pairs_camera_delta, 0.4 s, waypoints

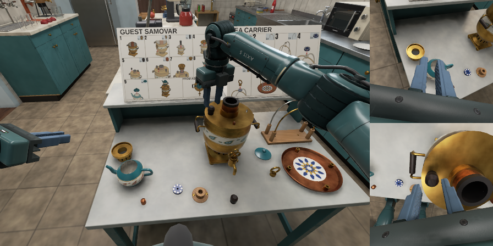R 93 -74 583, 1 77 64, 90 -29 34, 33. L -306 36 422, 36 -3 93, 90 28 -34, 14. Base. Camera 1347, 0 -76 -64

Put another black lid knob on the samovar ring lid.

R: position x=-11 y=+42 z=-42 rotation rx=-0.3 ry=+9.4 rz=+7.9 grip=+37 | L: position x=+1 y=+0 z=+0 rotation rx=+0.4 ry=+0.2 rz=+0.3 | base forward=+0 left=+0 turn_left=+0.0
